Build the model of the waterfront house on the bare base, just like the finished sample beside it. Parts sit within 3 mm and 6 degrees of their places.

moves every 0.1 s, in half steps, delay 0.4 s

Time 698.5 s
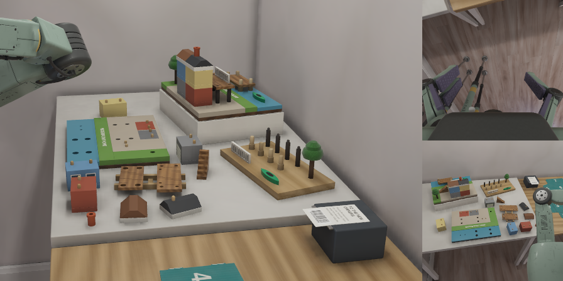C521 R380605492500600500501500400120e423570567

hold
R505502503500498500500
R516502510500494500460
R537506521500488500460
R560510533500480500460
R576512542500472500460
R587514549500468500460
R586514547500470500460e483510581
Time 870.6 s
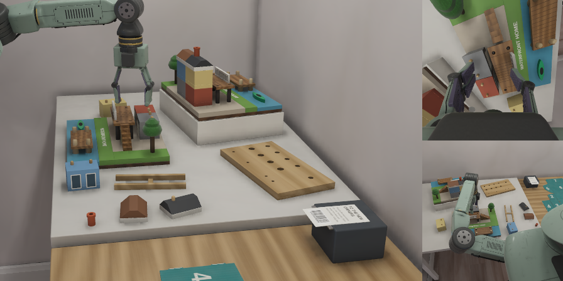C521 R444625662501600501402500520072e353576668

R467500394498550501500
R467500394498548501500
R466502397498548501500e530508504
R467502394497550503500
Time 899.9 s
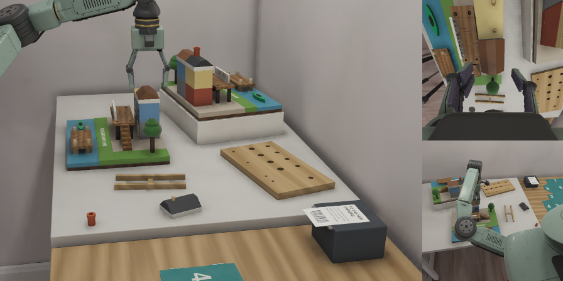C521 R458612658500600500600500510076e372576666

R526530393498538501500
R526528396498536501500
R526528393499536498500
R526526396499534498500
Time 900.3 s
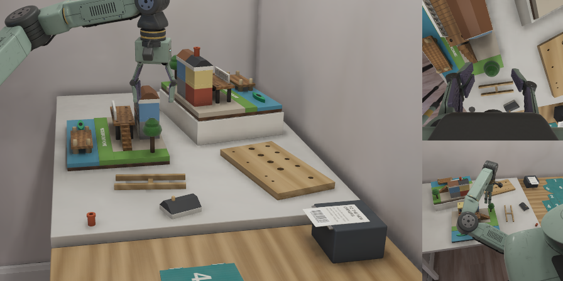C521 R464617636500600501599500483076e383578664

R527528394500536500500
R527528394500536500500
R525528394497536500500
R526526393497536500500
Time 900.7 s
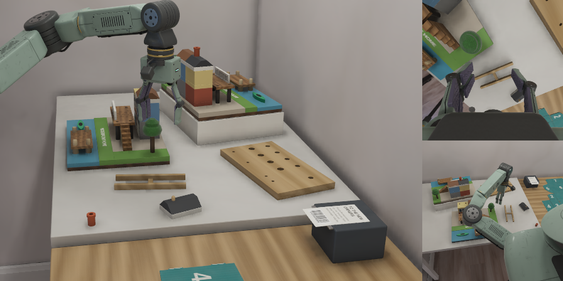C521 R470623613500600500590500457076e397580659

R526528393499536498500
R526530396500534500500
R524532400500534500500
R520536422499528498500
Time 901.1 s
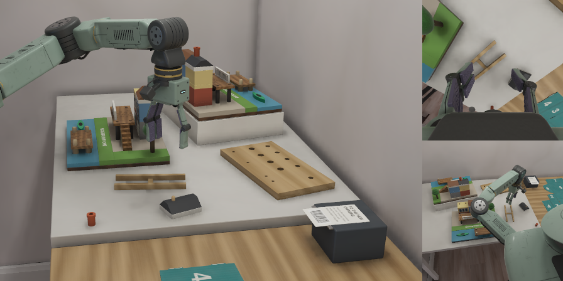C521 R476629591499600500576500435076e412583650

R512538450499518498500
R506536474
R502530490499502498500
R500518500
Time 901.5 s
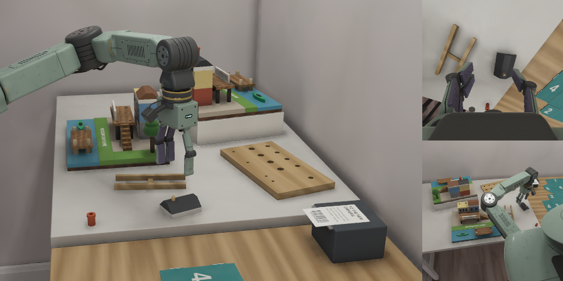C521 R481635569499600501557501418076e425586637

hold
hold
hold
hold
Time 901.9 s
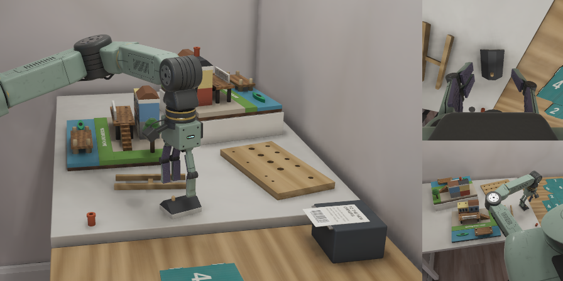C521 R483642565500600500552500415076e428589636

R500508500500502500500
R497520500
R497536500
R500546500
R501542502
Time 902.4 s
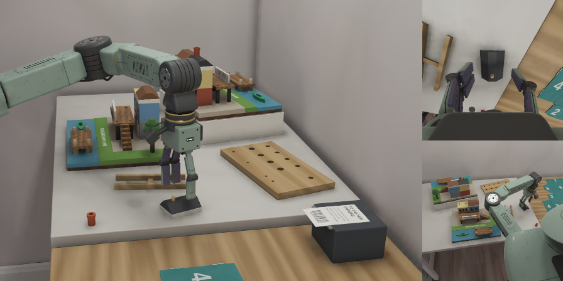C521 R483643565500600500552500415076e428590636

R500528500
R498514501
hold
hold
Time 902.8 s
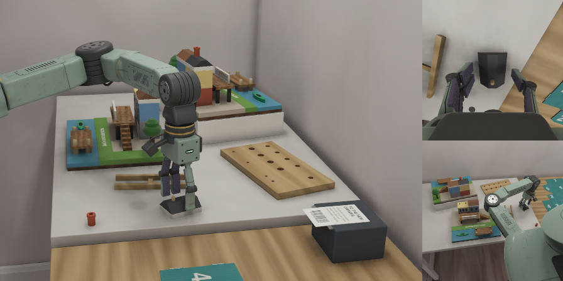C521 R482651564500600500552500414076e428594637

R500500500500500500475
hold
hold
hold
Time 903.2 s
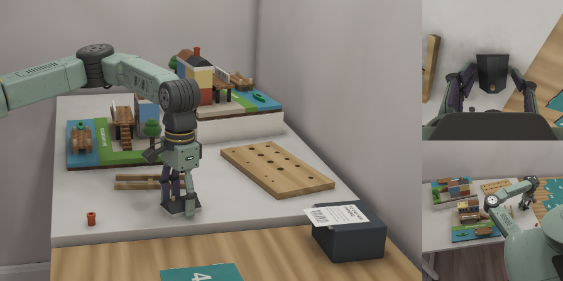C521 R482653565500600500552500414076e428595637

hold
hold
hold
hold
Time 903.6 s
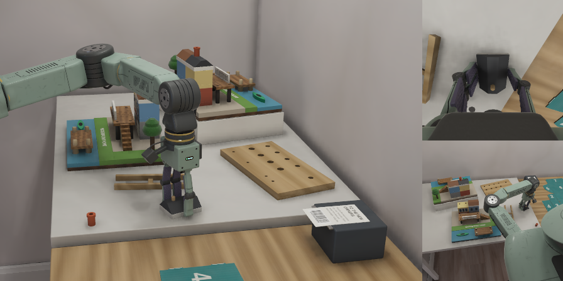C521 R482653565500600500552500414058e428595637

R502498499500500500490
R500488500
R500474503
R496458520500496500500
R492448539500488500500
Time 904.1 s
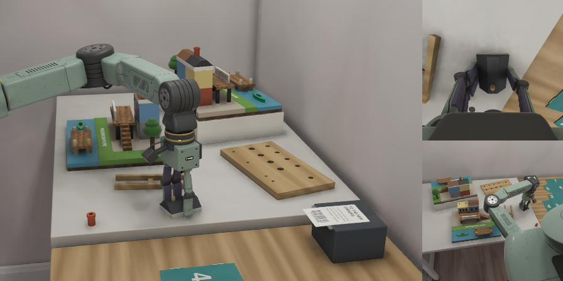C521 R482653565500600500552500415058e428595637

R486438563500482500500
R480434578501478502500
R478434585500476503500
R479434589498474501500
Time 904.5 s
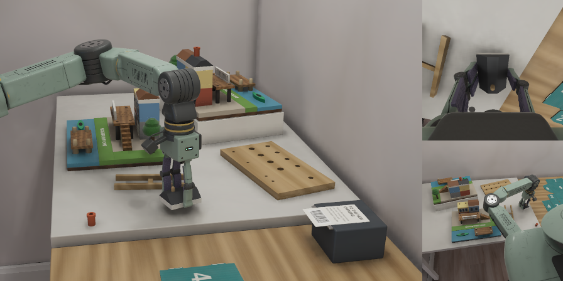C521 R481645569500600500555500417058e425591639

R479436589500474500500
R479438589501474502500
R480438586501476502500
R480440586501476502500
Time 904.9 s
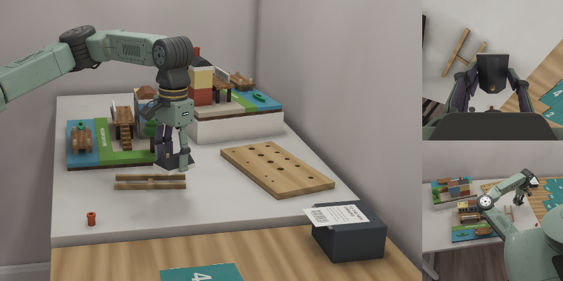C521 R477631586500600499569499427058e413584649

R478442593503474500500
R477446596500472500500
R479454601500470500500
R477462602501470502500
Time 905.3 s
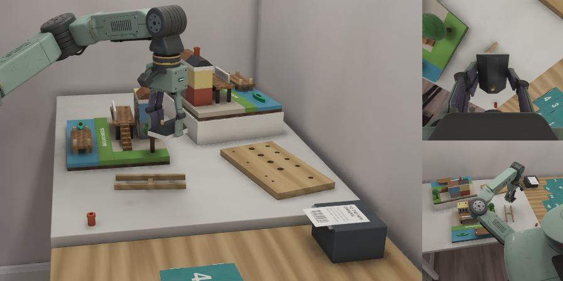C521 R472618605500600500581500441058e401578656

R474472604501470502500
R474480604500470500500
R475490606502470499500
R475496609503468500500
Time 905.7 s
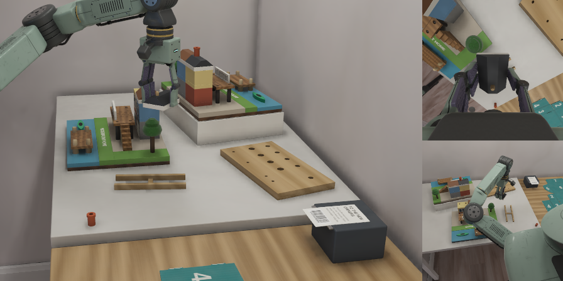C521 R467608626500600500592500460058e389575661

R474504607501470502500
R474510607500470500500
R475514609500468500500
R475512609502468499500
